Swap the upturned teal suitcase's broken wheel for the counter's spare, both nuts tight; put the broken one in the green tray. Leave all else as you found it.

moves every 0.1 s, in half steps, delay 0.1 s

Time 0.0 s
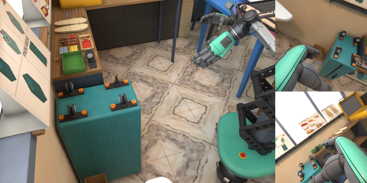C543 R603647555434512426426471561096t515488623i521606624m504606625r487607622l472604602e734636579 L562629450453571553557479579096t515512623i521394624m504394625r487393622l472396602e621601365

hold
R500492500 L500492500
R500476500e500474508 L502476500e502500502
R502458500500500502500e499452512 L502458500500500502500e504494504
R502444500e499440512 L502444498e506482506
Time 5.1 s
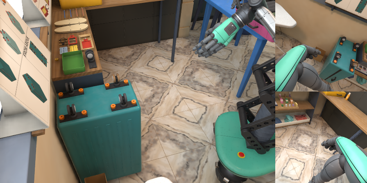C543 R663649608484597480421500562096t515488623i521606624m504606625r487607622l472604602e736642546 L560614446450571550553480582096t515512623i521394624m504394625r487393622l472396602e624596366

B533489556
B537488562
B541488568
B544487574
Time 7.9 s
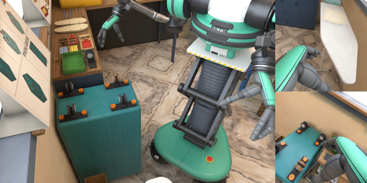C543 R462649508511597477410500456096t515488623i521606624m504606625r487607622l472604602e549642548 L563614346433571477449479583096t515512623i521394624m504394625r487393622l472396602e663596369

hold
Ri499500500m500493500r500499500
Ri497500500m500467494r500480501l501492504
Ri495500500m501444473r501448487l503463506
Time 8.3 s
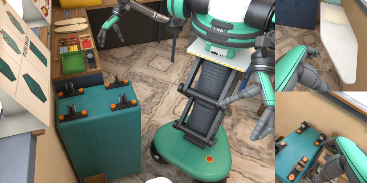C543 R462649508511597477410500456096t515488623i521606624m504605625r487607622l472604602e549642548 L563614346434571477449479583096t515512623i521394624m504394625r487393622l472396602e663596369

Ri495500500m502449457r502437457l507439486
Rm502471460r502457447l506445457
Rm501491478r502485460l505473453
Rm501497491r501498486
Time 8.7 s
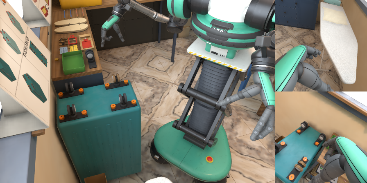C543 R462649508511597477410500456072t515488623i516605624m506545586r489541584l478543590e549642548 L563614346434571477449479584096t515512623i521394624m504394625r487393622l472396602e663596369

Rm500500494r500500498l500501493
Rr500500498l500500498
Rr500500498l500500498
Rr500500498l500500498
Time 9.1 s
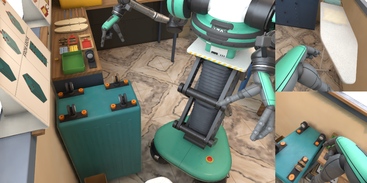C543 R462649508511597477410500456072t515488623i515605624m506544575r490540569l479539562e549642548 L563614346434571477449479584096t515512623i521394624m504394625r487393622l472396602e663596369

Rr500500498
hold
Rr500501499
hold
R500500500t500504501i500490502
R500504500500502500500t500510502i500484502
R500510500t500511501i500484501
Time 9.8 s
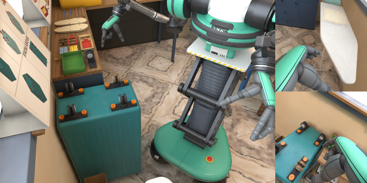C543 R462649508511597477410500456067t515490624i515600625m506544574r490540566l479539560e549642548 L563614346434571477449479583096t515512623i521394624m504394625r487393622l472396602e663596369

R500516498500504500500t500513500i500488500
R498520498500506500500t500510500i500489500
R498524500500508500500t500511500i500488500
R498524500500508500500t500512500i500488500
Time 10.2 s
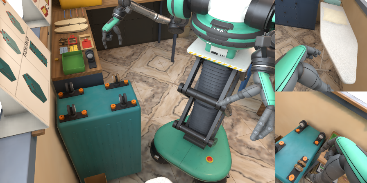C543 R462652508511597476409500459043t515505625i515582626m506544574r490540566l479539560e551642546 L563614346434571477449479583096t515512623i521394624m504394625r487393622l472396602e663596369

R498526498500506500500t500511500i500495500
R498524498500506500500t500510500i500495500
R498526498500508500500t500502500
R498524498500508500500t501518496i502477494m500500499r500500498l500501498
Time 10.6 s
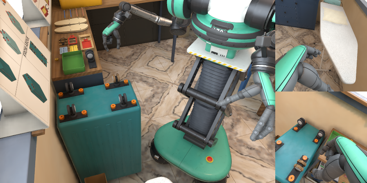C543 R461658508510597476407500463026t515518625i515574626m506544574r490540566l479539560e554643545 L563614346434571477449479583096t515512623i521394624m504394625r487393622l472396602e663596369

R498524500500508500500t500502500i500498500m500500501r500499500l500501500
R498524500500506500500t500506499i500496499m500500501r500500501
R498524500500506500500t499496501i499511502m500500501r500500501
R498526498500506500500
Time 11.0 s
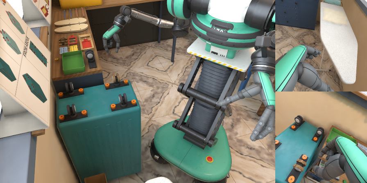C543 R461663508509596475405500468015t515524624i516565624m506544575r490540566l478540559e556645542 L563614346434571477449479583096t515512623i521394624m504394625r487393622l472396602e663596369

R498526498500508500500
R500528498500508500500
R500532500
R500538500502504502500e514492505
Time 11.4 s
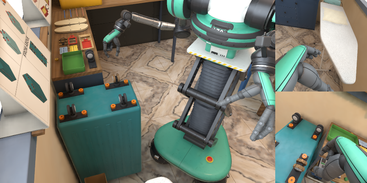C543 R460668507508596475404500473019t515523624i515571625m506544575r490540566l478540560e558646540 L563614346434571477449479583096t515512623i521394624m504394625r487393622l472396602e663596369

R498544500e515482521
R500544500e511478526
R500534500e507482522
R500522500e503488514
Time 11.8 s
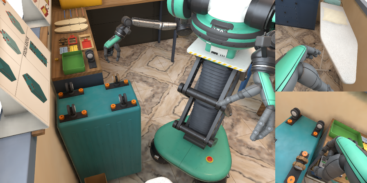C543 R460677507507597475403500474020t515523624i515571625m506544575r490540566l478540560e561643543 L563614346433571477449479584096t515512623i521394624m504394625r487393622l472396602e663596369

R500510500
hold
hold
hold
R496502494500488500500e483486523
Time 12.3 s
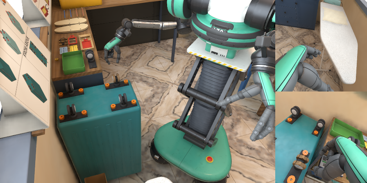C543 R460679507506597475403500474020t515523624i515571625m506544575r490540566l478540560e561642544 L563614346434571477449479583096t515512623i521394624m504394625r487393622l472396602e663596369

R489508486500474500500e464474544
R479516473500454500500e434474547
R472522463500440500500
R468524455500428500500
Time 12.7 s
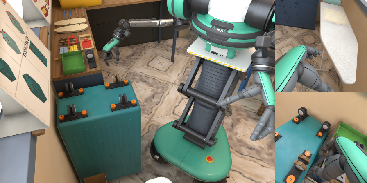C543 R459681505511597477409500458020t515523624i515571625m506544575r490540566l478540560e555638551 L563614346433571477449479584096t515512623i521394624m504394625r487393622l472396602e663596369

R466524451500424498500
R466524451500422500500
R468526453500426500500
R474530461498438500500
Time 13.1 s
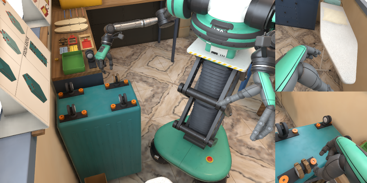C543 R452686495522597486442501418020t515523624i515571625m506544575r490540566l478540560e531636553 L563614346433571477449479584096t515512623i521394624m504394625r487393622l472396602e663596369

R481534471500452500500
R489542484500472502500
R496546494500488502500
R500540498
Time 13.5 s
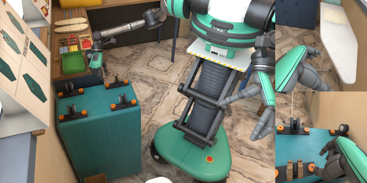C543 R448693489525597494474500403020t515523624i515571625m506544575r490540566l478540560e516635547 L563614346434571477449479583096t515512623i521394624m504394625r487393622l472396602e663596369

R502526500
R500512500
hold
hold
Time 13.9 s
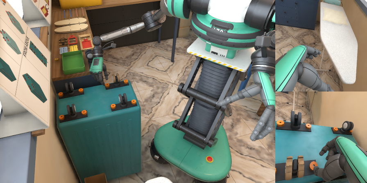C543 R448699489525597494476500403020t515523624i515571625m506544575r490540566l478540560e515636545 L563614346434571477449479584096t515512623i521394624m504394625r487393622l472396602e663596369

R500500500
hold
R502502502
R506502504
R508504508
R508504508
